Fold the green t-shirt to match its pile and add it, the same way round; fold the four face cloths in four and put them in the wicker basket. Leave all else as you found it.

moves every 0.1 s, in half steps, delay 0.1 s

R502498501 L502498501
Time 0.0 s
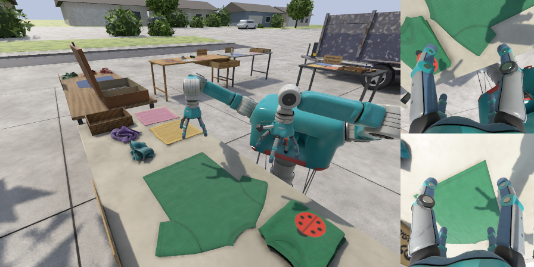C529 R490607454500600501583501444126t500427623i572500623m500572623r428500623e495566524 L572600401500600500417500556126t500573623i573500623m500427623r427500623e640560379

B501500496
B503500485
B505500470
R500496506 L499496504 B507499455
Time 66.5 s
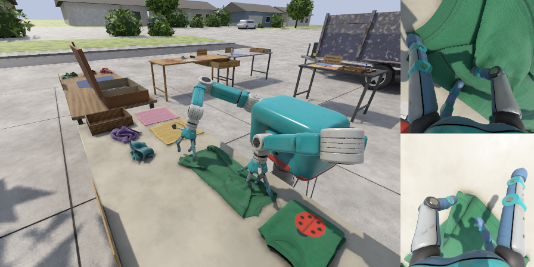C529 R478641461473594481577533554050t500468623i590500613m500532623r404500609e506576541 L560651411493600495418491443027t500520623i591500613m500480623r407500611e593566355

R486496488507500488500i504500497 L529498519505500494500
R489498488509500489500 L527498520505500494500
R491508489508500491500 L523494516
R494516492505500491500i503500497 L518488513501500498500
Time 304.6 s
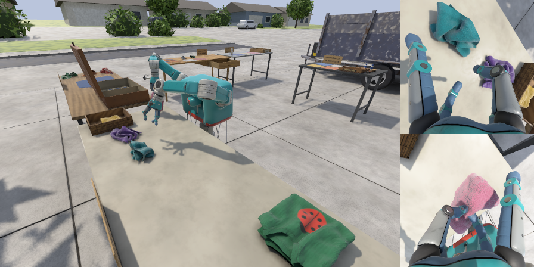C529 R410611624494600496582507557004t500494622i585500618m500511622r417500619e401558698 L423616508459587471429450451034t500524623i592500612m500477623r408500612e509566489

hold
hold
hold
hold
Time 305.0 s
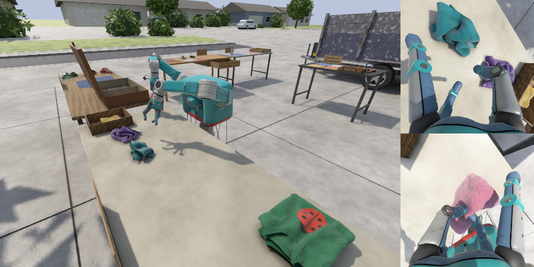C529 R410611624494600496582507557004t500494622i585500618m500511622r417500619e401559698 L423616508459587471429450451034t500524623i592500612m500477623r408500612e509566489

hold
hold
hold
hold
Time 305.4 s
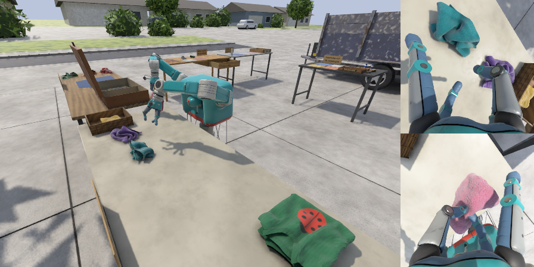C529 R410611624494600496582507557004t500494622i585500618m500511622r417500619e401559698 L423616508459587471429450451034t500524623i592500612m500477623r408500612e509566489

hold
hold
hold
R500502500
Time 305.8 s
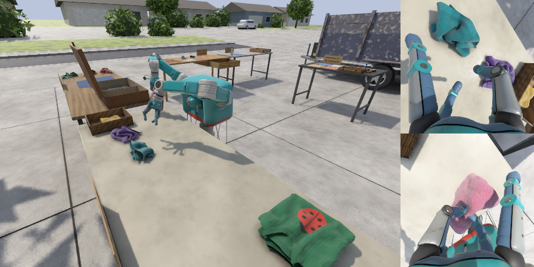C529 R410611624494600496582507557004t500494622i585500618m500511622r417500619e401559698 L423616508459587471429450451034t500524623i592500612m500477623r408500612e509566489

R500508500
R502516501501500498500
R499524502503500497500
R497530500504500495500
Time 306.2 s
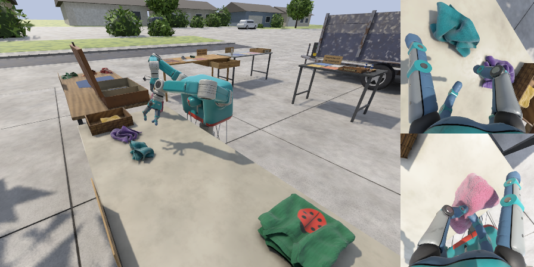C529 R410613624495600497582506557004t500494622i585500618m500511622r417500619e400559698 L423616508459587471429450451034t500524623i592500612m500477623r408500612e509566489

R493532496505500494500
R479532490506500490500e487506481
R466528484509500486500
R457528482510500485500
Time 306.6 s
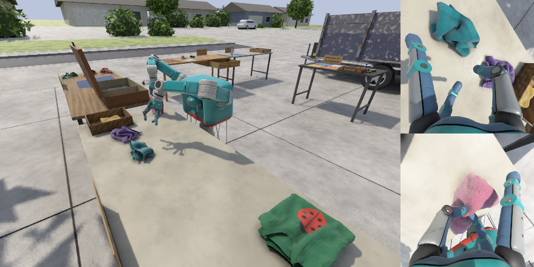C529 R407621623500600500582499557004t500494622i585500618m500511622r417500619e398561695 L423616508459587471429450451034t500524623i592500612m500477623r408500612e509566489

R454528480510500485500
R459530481507500488500
R463532482506500490500
R463534485509500489500
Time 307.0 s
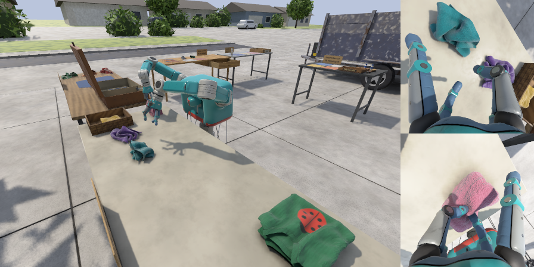C529 R398628619512599508582486556004t500494622i585500618m500511622r417500619e393564687 L423616508459587471429450451034t500524623i592500612m500477623r408500612e509566489

R463536485509500489500
R466536484506500490500
R466534484506500490500t500514491
R466534484509500489500
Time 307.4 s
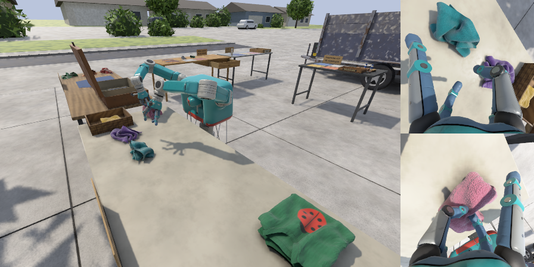C529 R390636616520597514580476555004t500494622i585500618m500511622r417500619e389569679 L423616508459587471429450451034t500524623i592500612m500477623r408500612e509566489

R467534483508500491500
R469534484505500491500e489522457
R472530487505500491500
R476522488505500494500
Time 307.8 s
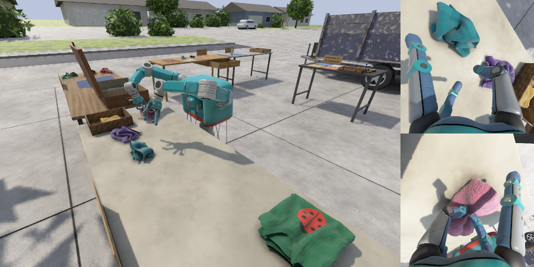C529 R382644612528594519577466554004t500495622i585500618m500512622r417500619e386575670 L423616508459587471429450451034t500524623i592500612m500477623r408500612e509566489

R481518492504500495500
R488512495
R494506498501500498500
hold
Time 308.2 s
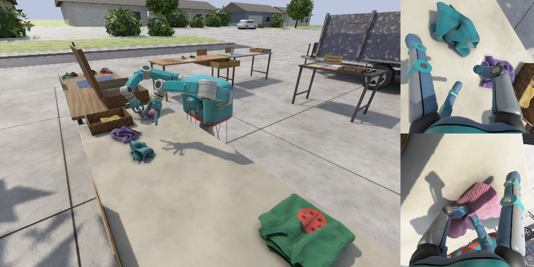C529 R378649610532592522576461553004t500495621i585500618m500512622r417500619e385579664 L423616508459587471429450451034t500524623i592500612m500477623r408500612e509566489

hold
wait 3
Rt500513491m500479486r498500498
Rt500504496i504500497m500488492r494500496
Rt500491500i508500494m500502498r493500495
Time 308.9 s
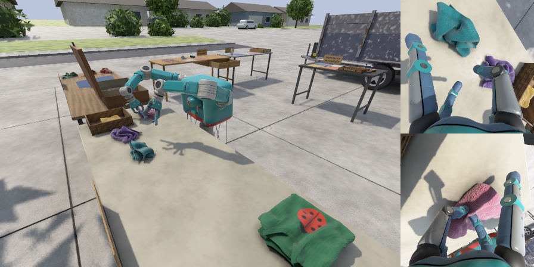C529 R378650610532592522576461552004t500495621i585500618m500512622r417500619e385579663 L423616508459587471429450451034t500524623i592500612m500477623r408500612e509566489

Rt500483502m500510501r488500491
Rt500484502i506500495m500512502r491500493
Rt500488501i504500496m500511502
Rt500496500i504500496m500505501r497500497
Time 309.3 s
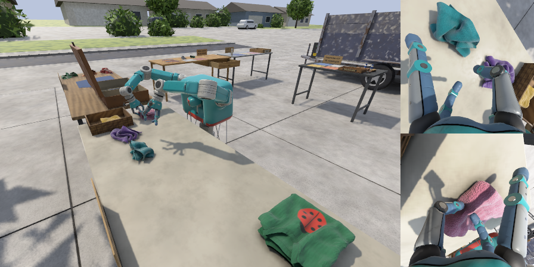C529 R378649610532592522576461552025t500480623i592500612m500518622r408500612e385579663 L423616508459587471429450451034t500524623i592500612m500477623r408500612e509566489

Rt500501500m500501500r497500497
Rt500502500
Rt500501500r498500498
R500498500
R495496496497500503500
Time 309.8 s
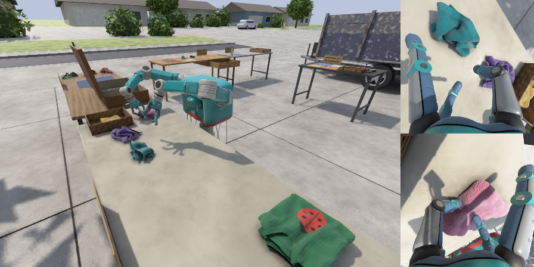C529 R378649610532592522576461552032t500478623i596500608m500523623r407500611e385579663 L423616508459587471429450451034t500524623i592500612m500477623r408500612e509566489

R491494492495500506500r498500498
R485492490493500512500
R482486487489500517500r498500498
R483472489487500518500r496500496
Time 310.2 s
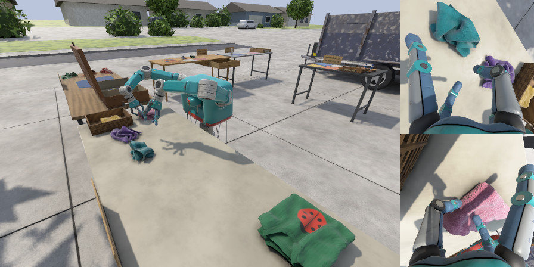C529 R375649608528594519577466553032t500477623i596500608m500523623r408500612e385578664 L423616508459587471429450451034t500524623i592500612m500477623r408500612e509566489

R488462493487500518500
R495454496489500517500
R502448501490502515500
R506444505491500514500
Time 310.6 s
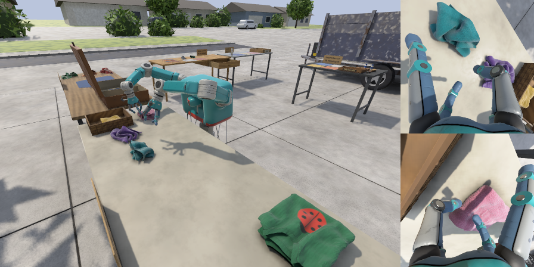C529 R372642606515598510581482556032t500477623i596500608m500523623r408500612e386574668 L423616508459587471429450451034t500524623i592500612m500477623r408500612e509566489

R508448506493500512500
R508460506494500508500
R509474505496500505500
R506486502
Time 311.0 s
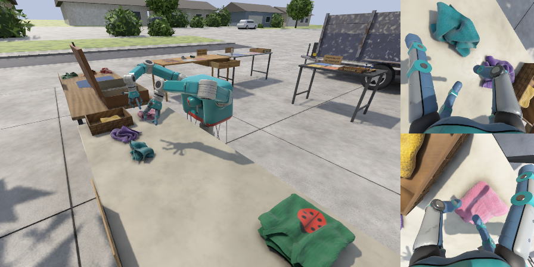C529 R373632607506600504582492556032t500477623i596500608m500523623r408500612e389569674 L423616508459587471429450451034t500524623i592500612m500477623r408500612e509566489

hold
hold
R506498505t500498500m500502500
R514498509t500493500m500506500
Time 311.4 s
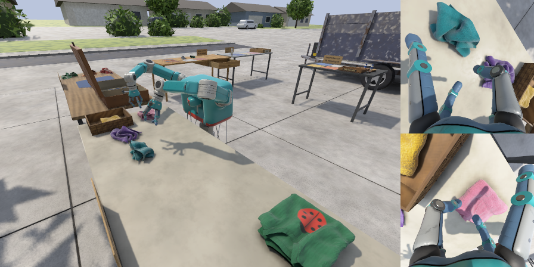C529 R374631607505600504582493557032t500477623i596500608m500523623r408500612e389568675 L423616508459587471429450451034t500524623i592500612m500477623r408500612e509566489

R525498513497500503500t500494500
R536500520496500505500
R546504526496500505500e510492535
R552508528496500505500e512492536
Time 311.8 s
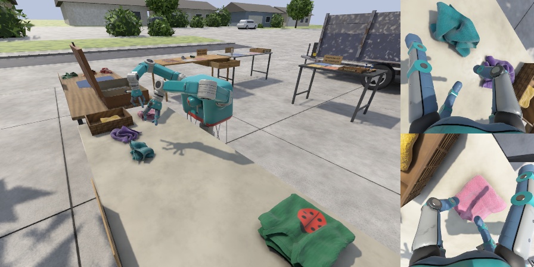C529 R378631610504600503582496557043t500471623i596500608m500528623r408500612e390567679 L423616508459587471429450451034t500524623i592500612m500477623r408500612e509566489

R551512530496500505500e512494536
R546516529496500505500
R546518526496500505500
R545520525496500505500
